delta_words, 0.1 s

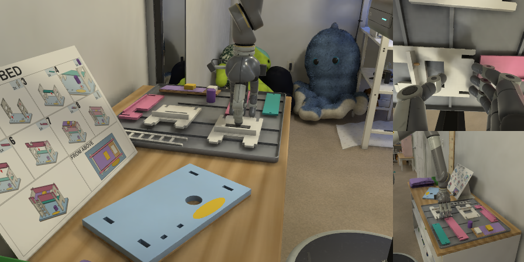R 134 388 1059, 0 100 0, 24 0 97, 53, tips 0 -39 175, 30 37 178, 0 37 178, -30 37 178. Base. Camera 429, 0 39 92, 100 -1 0

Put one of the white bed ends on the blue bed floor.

R right 0 close 7t500501500i500500501m500500501r500500501
